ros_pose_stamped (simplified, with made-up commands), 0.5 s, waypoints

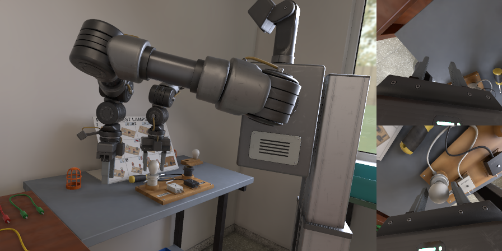R 478 -65 101, 0 0 -100, -80 -61 0, 57. L 531 159 116, 0 0 -100, 35 -94 0, 50. Base. Camera 62 834 403, 30 -95 -12, -95 -31 9
right_pose: {position: {x: 0.4783, y: -0.0646, z: 0.1008}, orientation: {x: -0.896, y: 0.444, z: 0.000, w: 0.002}}
right_gripper: {position: 0.0573}
left_pose: {position: {x: 0.5313, y: 0.1590, z: 0.1165}, orientation: {x: 0.984, y: 0.177, z: 0.001, w: 0.000}}
left_gripper: {position: 0.0501}
base: {forward: 0.0000, left: 0.0000, turn_left: 0.000}

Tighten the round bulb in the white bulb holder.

right_pose: {position: {x: 0.4787, y: -0.0645, z: 0.1013}, orientation: {x: -0.989, y: -0.147, z: 0.002, w: 0.001}}
left_pose: {position: {x: 0.5312, y: 0.1587, z: 0.1164}, orientation: {x: 0.984, y: 0.177, z: 0.002, w: 0.000}}
